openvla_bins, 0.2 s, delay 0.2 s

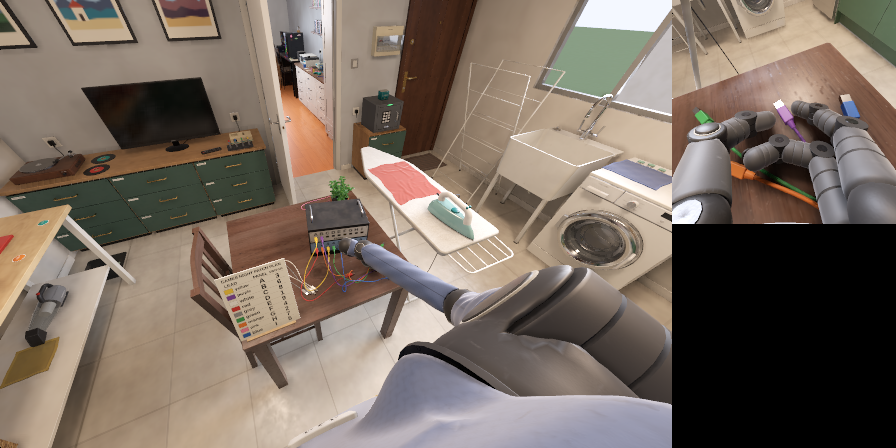R 247 199 1203, 75 38 54, 2 81 -59, 0, tips 0 -22 169, 15 18 178, -15 -25 119. Base. Camera 1737, 0 -72 -69

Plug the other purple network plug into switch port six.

128 128 128 128 128 128 0 128 131 125 128 128 128 128 128 128 128 128 128
